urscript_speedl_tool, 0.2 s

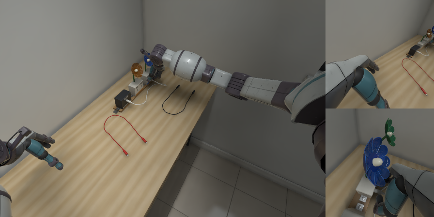R -38 751 973, -36 93 -12, 50 30 81, 16, tips 24 32 134, 26 82 135, 9 56 86. L -371 616 353, 45 88 13, 61 -20 -77, 119, tips 22 14 152, 30 -130 154, 6 -130 154. Base. Camera 795, 3 72 69, 100 -4 0

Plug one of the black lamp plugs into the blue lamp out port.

speedl(in_tool([0.000, 0.000, 0.000, 0.00, 0.00, 0.00]), a=5) # right
rq_move(226) # right
set_thumb([0.000, 0.005, 0.001]) # right
set_index([0.002, -0.005, 0.001]) # right
set_middle([0.000, -0.005, 0.015]) # right
speedl(in_tool([0.000, 0.000, 0.000, 0.00, 0.00, 0.00]), a=5) # left
rq_move(0) # left
set_thumb([0.000, 0.000, 0.000]) # left
set_index([0.000, 0.000, 0.000]) # left
set_middle([0.000, 0.000, 0.000]) # left
set_base([0.000, 0.000, 0.00])
